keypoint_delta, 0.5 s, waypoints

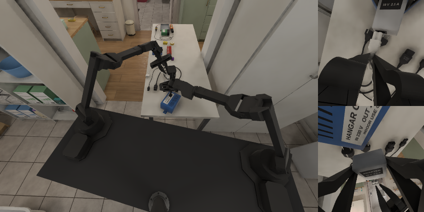R 67 589 546, -12 77 63, -99 -2 -17, 49. L 52 558 658, 43 89 -16, -90 42 -14, 7. Camera 694, 0 83 56, 100 0 0

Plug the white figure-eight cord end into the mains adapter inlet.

R500492501496499499506501500 L500500500504498501495502499
